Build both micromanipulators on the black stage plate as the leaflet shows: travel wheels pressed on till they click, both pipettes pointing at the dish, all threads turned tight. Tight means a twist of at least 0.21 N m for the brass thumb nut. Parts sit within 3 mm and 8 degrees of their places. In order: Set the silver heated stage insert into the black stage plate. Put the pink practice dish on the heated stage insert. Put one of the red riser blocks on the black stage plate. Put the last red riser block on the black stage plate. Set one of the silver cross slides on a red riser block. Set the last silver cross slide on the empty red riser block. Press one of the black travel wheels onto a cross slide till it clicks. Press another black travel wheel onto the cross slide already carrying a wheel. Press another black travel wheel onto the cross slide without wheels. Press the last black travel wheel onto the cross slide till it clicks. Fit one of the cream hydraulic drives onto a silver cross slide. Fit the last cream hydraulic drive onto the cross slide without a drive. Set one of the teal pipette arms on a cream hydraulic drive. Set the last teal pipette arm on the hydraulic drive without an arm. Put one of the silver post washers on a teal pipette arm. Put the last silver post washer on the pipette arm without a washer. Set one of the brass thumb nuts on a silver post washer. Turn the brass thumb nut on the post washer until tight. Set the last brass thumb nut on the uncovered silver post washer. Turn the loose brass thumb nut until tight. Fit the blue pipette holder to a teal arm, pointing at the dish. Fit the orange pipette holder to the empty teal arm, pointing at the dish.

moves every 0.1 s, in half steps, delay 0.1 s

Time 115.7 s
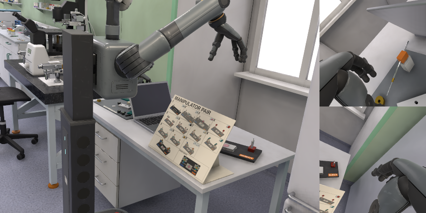C518 R566545553500600501596500529096t517487622i529606623m506607625r482607621e483545504 L481651790500600501403500475057t517490624i527416624m506417625r487460566e396562735

L475566443498526501500
L487552466498516501500
L496528484
hold
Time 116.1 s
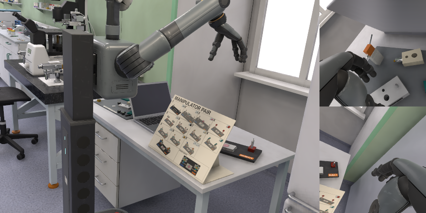C518 R566545553500600500596500529096t517487622i529606623m506607625r482607621e483545504 L478662781500600500401500489057t517490624i527416624m506417625r487460566e394568734

hold
hold
L497512499502500499500
L496528497
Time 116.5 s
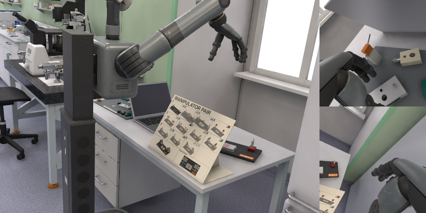C518 R566545553500600500596500529096t517487622i529606623m506607625r482607621e483545504 L478663781500600500401500489057t517490624i527416624m506417625r487460566e394569733

L496536497
L500534500t500497500i500503500m500503500e507522501
L500528500t500492500i499509500m500508500
L500518500t500488500i499512500m500512500
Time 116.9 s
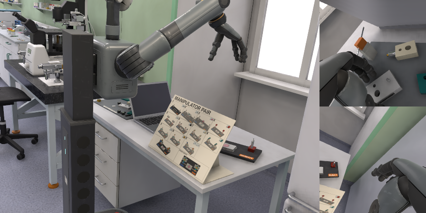C518 R566545553500600500596500529096t517487622i529606623m506607625r482607621e483546504 L477671781500600500401500489047t517485624i526422624m506422625r487460566e395574733

Lt500497500i500501500m500502500
Lt501487497i500505499m500505498r500500498
Lt503471492i499513497m500512495r500500497
L500502500t504462487i498519496m500519494r500500497
